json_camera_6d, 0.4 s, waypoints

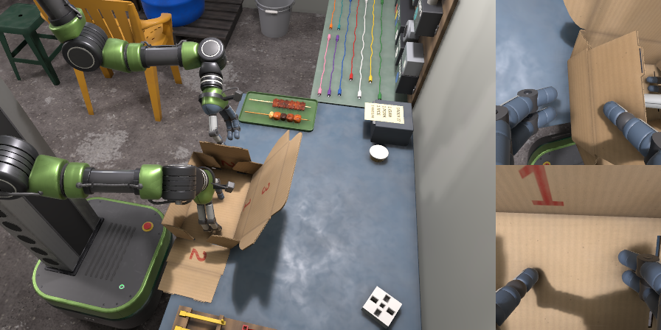R -83 126 1026, 26 64 73, -13 77 -63, 85, tips 0 -51 145, 12 49 147, -12 53 146. L -56 -74 1067, 31 87 38, -39 48 -79, 48, tips 0 35 146, 12 -30 147, -12 -30 146. Base. Camera 1684, -4 -61 -79
{"right": {"position": [-0.083, 0.126, 1.026], "rotation": [0.958, -0.065, -0.279, -0.130, 0.769, -0.625], "gripper": 0.085, "thumb": [0.000, -0.051, 0.145], "index": [0.012, 0.049, 0.147], "middle": [-0.012, 0.053, 0.146]}, "left": {"position": [-0.056, -0.074, 1.067], "rotation": [0.868, -0.095, -0.488, -0.390, 0.478, -0.787], "gripper": 0.048, "thumb": [0.000, 0.035, 0.146], "index": [0.012, -0.030, 0.147], "middle": [-0.012, -0.030, 0.146]}, "base": [0.000, 0.000, 0.000]}

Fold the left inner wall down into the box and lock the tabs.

{"right": {"position": [-0.087, 0.139, 1.039], "rotation": [0.962, -0.066, -0.266, -0.131, 0.742, -0.658], "gripper": 0.082, "thumb": [0.000, -0.049, 0.146], "index": [0.012, 0.049, 0.147], "middle": [-0.012, 0.049, 0.147]}, "left": {"position": [-0.065, -0.052, 1.040], "rotation": [0.870, -0.085, -0.485, -0.377, 0.516, -0.769], "gripper": 0.046, "thumb": [0.000, 0.033, 0.146], "index": [0.012, -0.030, 0.147], "middle": [-0.012, -0.030, 0.147]}, "base": [0.000, 0.000, 0.000]}
